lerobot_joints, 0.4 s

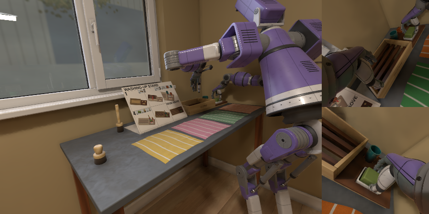R joints 74 6 -39 63 30 -63 2, 650 -9 55, 0 0 -100, 87 49 0, 40, tips 15 17 124, 24 72 125, 7 72 125, -10 43 56. L joints 95 76 -75 133 49 -69 63, 455 253 182, 0 0 -100, -100 -1 0, 68, tips 15 -5 124, 24 -88 125, 6 -88 125, -10 -41 66. Torso joints 419. Base. Camera -678 688 329, 97 -13 -21, -15 -99 -8
{"right_j1.pos": 74.4, "right_j2.pos": 6.2, "right_j3.pos": -38.8, "right_j4.pos": 63.4, "right_j5.pos": 30.4, "right_j6.pos": -62.9, "right_j7.pos": 1.9, "right_grip.pos": 42, "right_thumb_x.pos": 14.8, "right_thumb_y.pos": 17.1, "right_thumb_z.pos": 124.4, "right_index_x.pos": 23.7, "right_index_y.pos": 72.1, "right_index_z.pos": 125.1, "right_middle_x.pos": 6.5, "right_middle_y.pos": 72.2, "right_middle_z.pos": 125.4, "right_ring_x.pos": -10.0, "right_ring_y.pos": 42.8, "right_ring_z.pos": 55.9, "left_j1.pos": 94.5, "left_j2.pos": 76.3, "left_j3.pos": -75.1, "left_j4.pos": 132.6, "left_j5.pos": 49.0, "left_j6.pos": -68.9, "left_j7.pos": 62.7, "left_grip.pos": 71, "left_thumb_x.pos": 15.0, "left_thumb_y.pos": -5.3, "left_thumb_z.pos": 124.4, "left_index_x.pos": 23.6, "left_index_y.pos": -88.1, "left_index_z.pos": 125.1, "left_middle_x.pos": 6.0, "left_middle_y.pos": -87.8, "left_middle_z.pos": 125.4, "left_ring_x.pos": -9.8, "left_ring_y.pos": -40.6, "left_ring_z.pos": 65.8, "t1.pos": 419.1, "forward.pos": 0.0, "left.pos": 0.0, "turn_left.pos": 0.0}

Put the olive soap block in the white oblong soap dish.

{"right_j1.pos": 74.4, "right_j2.pos": 6.2, "right_j3.pos": -38.8, "right_j4.pos": 63.4, "right_j5.pos": 30.4, "right_j6.pos": -63.0, "right_j7.pos": 1.9, "right_grip.pos": 49, "right_thumb_x.pos": 14.7, "right_thumb_y.pos": 13.6, "right_thumb_z.pos": 124.5, "right_index_x.pos": 23.7, "right_index_y.pos": 76.0, "right_index_z.pos": 125.3, "right_middle_x.pos": 6.5, "right_middle_y.pos": 76.0, "right_middle_z.pos": 125.6, "right_ring_x.pos": -10.0, "right_ring_y.pos": 42.8, "right_ring_z.pos": 55.8, "left_j1.pos": 94.5, "left_j2.pos": 76.3, "left_j3.pos": -75.1, "left_j4.pos": 132.5, "left_j5.pos": 49.0, "left_j6.pos": -68.9, "left_j7.pos": 62.7, "left_grip.pos": 70, "left_thumb_x.pos": 15.0, "left_thumb_y.pos": -5.3, "left_thumb_z.pos": 124.4, "left_index_x.pos": 23.7, "left_index_y.pos": -87.9, "left_index_z.pos": 125.1, "left_middle_x.pos": 6.0, "left_middle_y.pos": -87.7, "left_middle_z.pos": 125.3, "left_ring_x.pos": -9.7, "left_ring_y.pos": -40.5, "left_ring_z.pos": 65.2, "t1.pos": 419.1, "forward.pos": -0.1, "left.pos": 0.1, "turn_left.pos": 0.0}
